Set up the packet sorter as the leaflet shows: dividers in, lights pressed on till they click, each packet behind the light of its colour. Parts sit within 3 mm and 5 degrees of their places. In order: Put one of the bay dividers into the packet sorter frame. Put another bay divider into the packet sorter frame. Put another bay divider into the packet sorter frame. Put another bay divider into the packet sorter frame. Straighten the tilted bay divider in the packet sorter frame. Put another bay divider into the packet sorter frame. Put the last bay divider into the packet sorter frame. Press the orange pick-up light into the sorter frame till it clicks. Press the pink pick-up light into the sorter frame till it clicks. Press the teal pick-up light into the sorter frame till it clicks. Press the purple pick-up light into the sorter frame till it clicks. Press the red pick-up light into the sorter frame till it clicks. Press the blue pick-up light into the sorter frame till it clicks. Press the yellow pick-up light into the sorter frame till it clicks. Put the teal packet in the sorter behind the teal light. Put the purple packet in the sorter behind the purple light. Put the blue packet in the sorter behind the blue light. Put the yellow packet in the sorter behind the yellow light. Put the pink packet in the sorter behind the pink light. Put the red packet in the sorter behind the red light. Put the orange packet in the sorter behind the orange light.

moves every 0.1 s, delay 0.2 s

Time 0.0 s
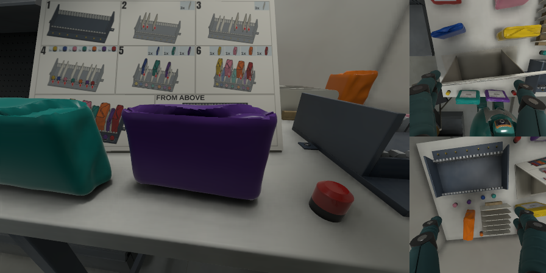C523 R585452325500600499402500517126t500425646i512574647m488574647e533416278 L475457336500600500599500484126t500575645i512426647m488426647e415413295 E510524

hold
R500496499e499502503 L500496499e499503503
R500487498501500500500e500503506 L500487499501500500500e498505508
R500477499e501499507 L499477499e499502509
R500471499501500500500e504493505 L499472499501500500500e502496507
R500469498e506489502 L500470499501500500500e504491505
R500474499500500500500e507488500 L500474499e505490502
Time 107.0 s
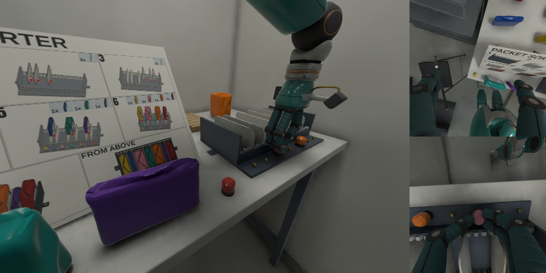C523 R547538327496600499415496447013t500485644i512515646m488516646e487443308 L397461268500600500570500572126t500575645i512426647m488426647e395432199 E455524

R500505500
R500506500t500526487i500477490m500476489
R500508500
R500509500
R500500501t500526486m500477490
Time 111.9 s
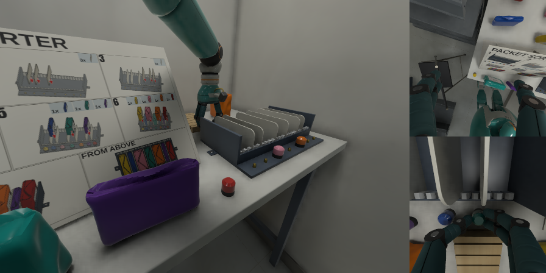C523 R502542368500600500418500443018t500482645i512518646m488517646e479460302 L397461268500600500570500572126t500575645i512426647m488426647e395432199 E455524

R500468499t500528485i500478491m500477490
R502453498
R507447496i500478490
R522454487499501500500
R537468477e504472495
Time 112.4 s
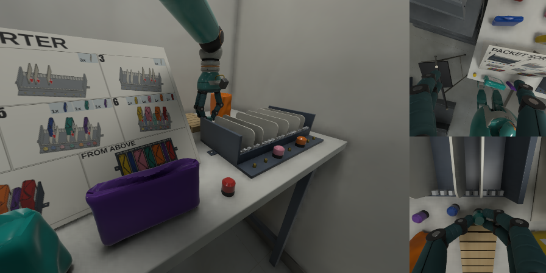C523 R502530368500600500418500443013t500485644i512516646m488515646e479453300 L397461268500600500570500572126t500575645i512426647m488426647e395432199 E455524

R547482470499502501500
R551490468499502501500
R552495467498501501500
R551495468498501501500
R552495468499502500500
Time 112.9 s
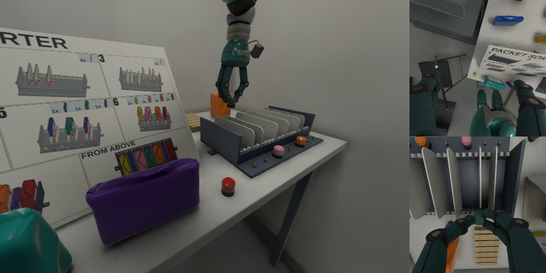C523 R522514356499600500417499445013t500485644i512516646m488515646e481440297 L397461268500600500570500572126t500575645i512426647m488426647e395432199 E455524

R552497467499502500500e519485518
R550505468
R545517472499501501500
R530535482
R514549491
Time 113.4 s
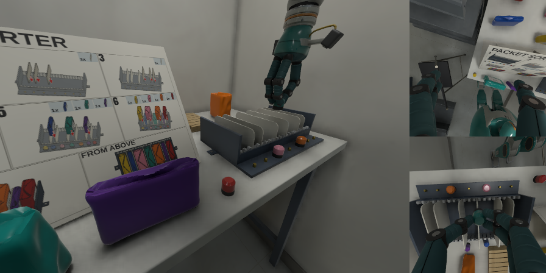C523 R550513339497600498415496447013t500485644i512516646m488515646e490432306 L397460268500600500569500572126t500575645i512426647m488426647e395432200 E455524

R504546497499500499500
R501534500
R500519500
R500507500
hold
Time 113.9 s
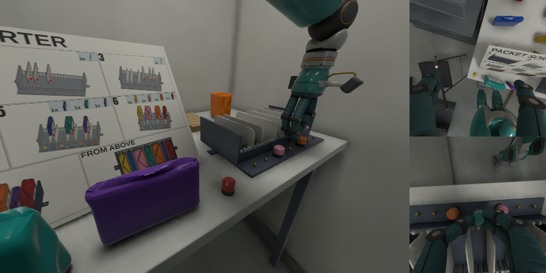C523 R558533334496600497415495447013t500485644i512516646m488515646e496443318 L397460268500600500570500572126t500575645i512426647m488426647e395432199 E455524

hold
hold
R500500500
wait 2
R500501500501500500500
R500503502
R500505502501500500500
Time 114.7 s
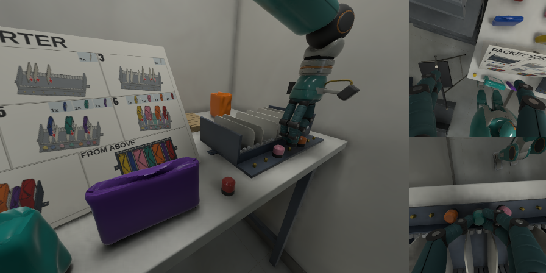C523 R558535334496600497415495448013t500485644i512516646m488515646e496445318 L397460268500600500569500572126t500575645i512426647m488426647e395432199 E455524

R500506501e502501502
R500506500e502501502
R500506500e501502501
R500506500
R500505500
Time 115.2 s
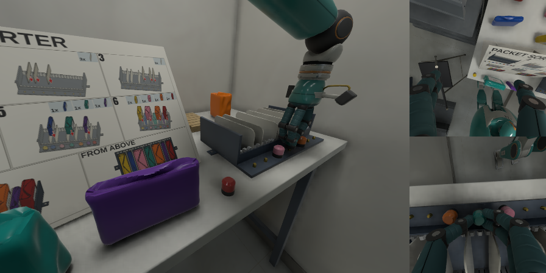C523 R558538335496600499415496448013t500485644i512516646m488515646e496446319 L397460268500600500570500572126t500575645i512426647m488426647e395432199 E455524

R500506500
R500506500
R500508500
R500509501
R500500501
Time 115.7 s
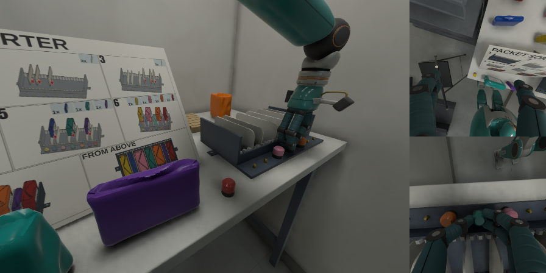C523 R558541335496600499415496448013t500486644i512516646m488515646e497448320 L397461268500600500570500572126t500575645i512426647m488426647e395433199 E455524

hold
hold
hold
hold
hold
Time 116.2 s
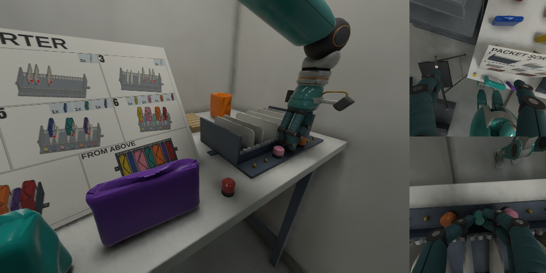C523 R558541334496600498415496448013t500486644i512516646m488515646e497448320 L397461268500600500570500572126t500575645i512426647m488426647e395432199 E455524

Rt500515493i500487495m500487495
R500498500t500501500i500499500m500499500
R500486500t500499500i500501500m500501500
R500471502t500498500i500502500m500502500
R499454505500498500500t500497500i500503500m500503500
R498448511500495500500t500494500i500504500m500506500
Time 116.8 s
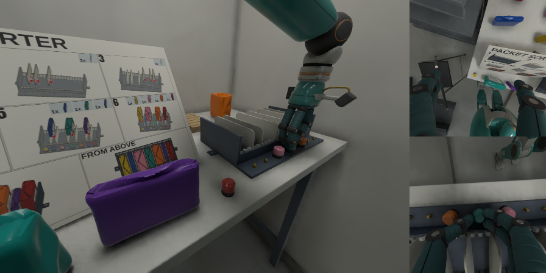C523 R558537334496600499415496448016t500485644i512517646m488517647e496446319 L397461268500600500570500572126t500575645i512426647m488426647e395432199 E455524

R496458527501490499500t500494501i500504501
R493474543501485498500t500495501
R485488553500484498500e503501503
R478497555500487499500i500501500
R473501554501489499500
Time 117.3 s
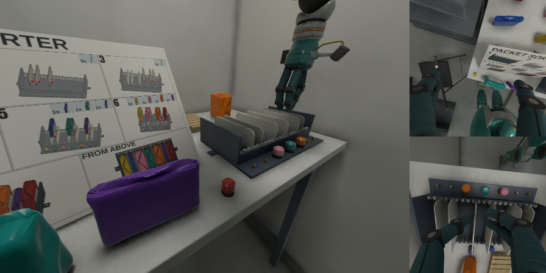C523 R556516349498600499425498434028t500477645i512522647m488522646e495436314 L397461268500600500569500572126t500575645i512426647m488426647e395432199 E455524

R471502553501490499500
R468503553501491500500
R468507551501492500500
R471517547502493500500
R475527541502494500500
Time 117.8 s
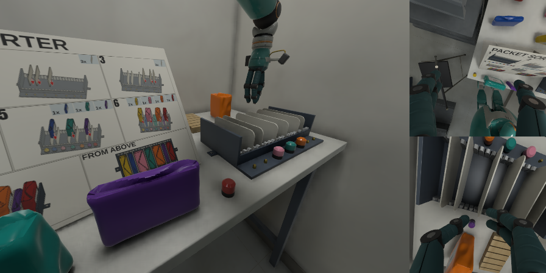C523 R540517377500600499440499420029t500476645i512523647m488523646e497442318 L397461268500600500570500572126t500575645i512426647m488426647e395433199 E455524

R484532528
R492529514501498501500
R497518504
R500507501
R500502500
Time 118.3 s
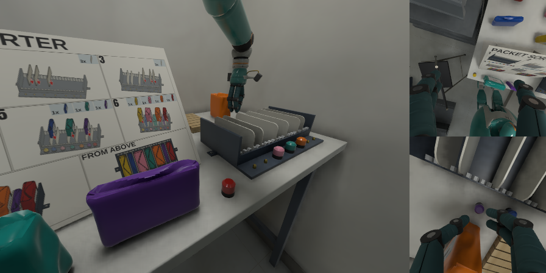C523 R530531392501600499446500416029t500476645i512523647m488523646e502455325 L397461268500600500570500572126t500575645i512426647m488426647e395433199 E455524

hold
hold
hold
R500513499
R499525499
R499528500
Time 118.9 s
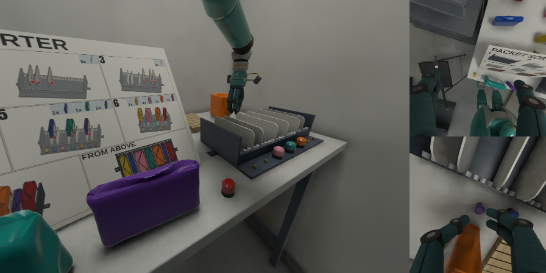C523 R530532392500600500446500416029t500476645i512523647m488523646e502456325 L397461268500600500570500572126t500575645i512426647m488426647e395433199 E455524

R500521501
R500512500
hold
hold
hold
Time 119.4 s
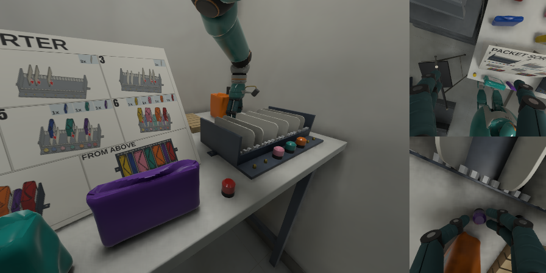C523 R530543392500600500446500416029t500476645i512523647m488523646e503463326 L398461268500600500570500572126t500575645i512426647m488426647e395433199 E455524

R500501500t500504500i500496500m500496500
Rt500508500i500492500m500492500
Rt500508498i500494499m500494499
Rt500502500i500497500m500498500
Rt500504499i500496499m500497499
R500497500t500515494i500487496m500488496
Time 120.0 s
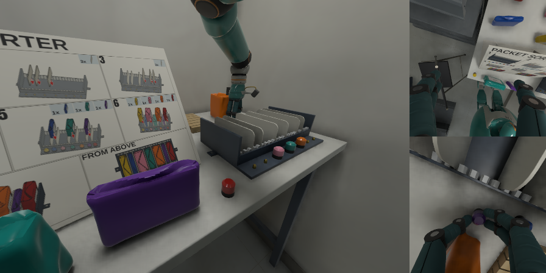C523 R530543392500600500446500416019t500482645i512518647m488517646e503463326 L397461268500600500570500572126t500575645i512426647m488426647e395433199 E455524

R500484500t500526487i500479491m500480492
R500469500t500528484i500477489m500478490e498478498
R502454498500501499500i500477489m500478490e498469496
R506447493499502500500
R519453482499505500500t500526486
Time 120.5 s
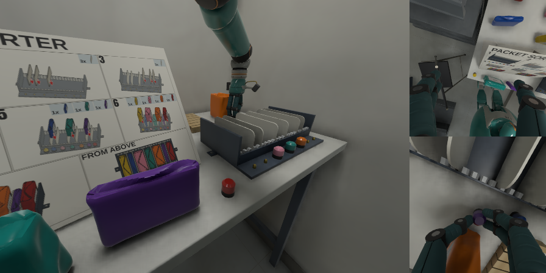C523 R530536392500600500446500416014t500485644i512516646m488516646e502458326 L397461268500600500570500572126t500575645i512426647m488426647e395432199 E455524

R534469470499509500500
R541482463499511501500
R544490460499511501500
R546494459498511501500
R546494459498512501500
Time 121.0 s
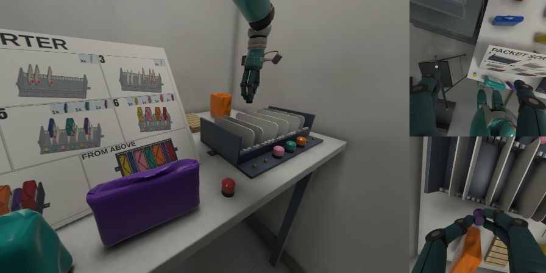C523 R543515381500600500436500423013t500485644i512516646m488516646e501443322 L397461268500600500569500572126t500575645i512426647m488426647e395433199 E455524

R546495458498512501500
R545497459499512500500e518488507
R544504460499511500500
R541515463498510500500
R528534476498507500500
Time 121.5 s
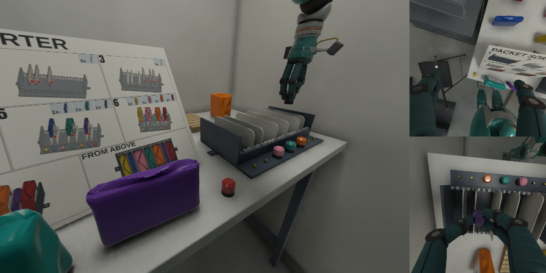C523 R568512359497600499421497439013t500485644i512516646m488516646e507436323 L397461268500600500570500572126t500575645i512426647m488426647e395432199 E455524

R513549489
R504547497500501499500
R501535499
R500519500
R500506500500500500500
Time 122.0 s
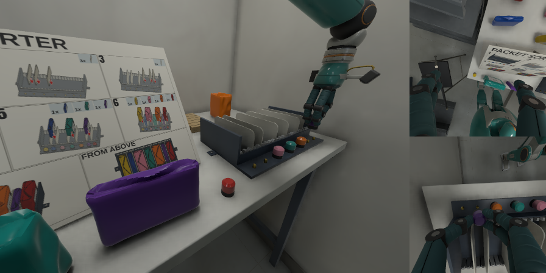C523 R580530348497600497415496447013t500485644i512516646m488516646e516443331 L397461268500600500570500572126t500575645i512426647m488426647e395432199 E455524

hold
R499500500
hold
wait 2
R500502501500500501500
R500505501500500502500
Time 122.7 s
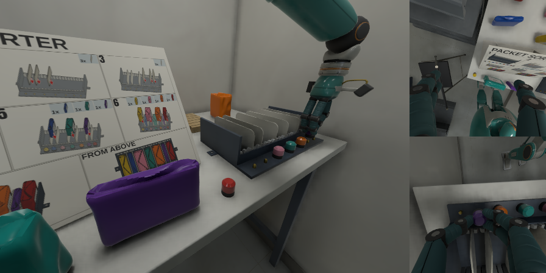C523 R580535348497600497415496448013t500485644i512516646m488516646e517446332 L397461268500600500569500572126t500575645i512426647m488426647e395432199 E455524

R500506501
R500505501
R500505500
R500506500
R500506500t500525487i500476488m500477489
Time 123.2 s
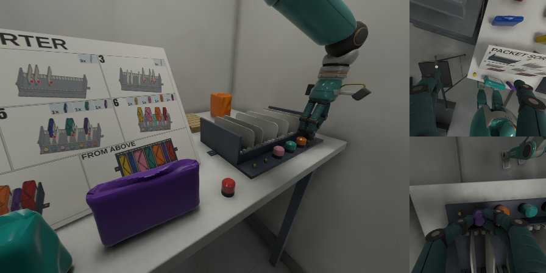C523 R580538348495600497415494448013t500485644i512516646m488516646e518447333 L397461268500600500570500572126t500575645i512426647m488426647e395432199 E455524

R500506500
R500506500
R500506500
R499507501
R499508501
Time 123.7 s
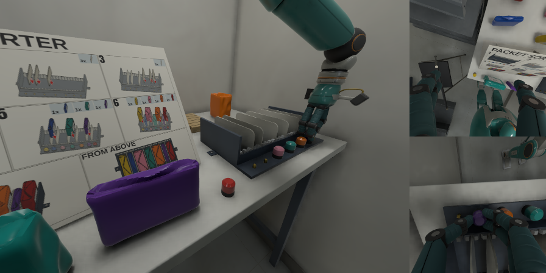C523 R580541348495600497415494448013t500485644i512516646m488515646e519449334 L397461268500600500570500572126t500575645i512426647m488426647e395432199 E455524

R500500501
hold
Rt500527485i500478490m500479490
hold
hold
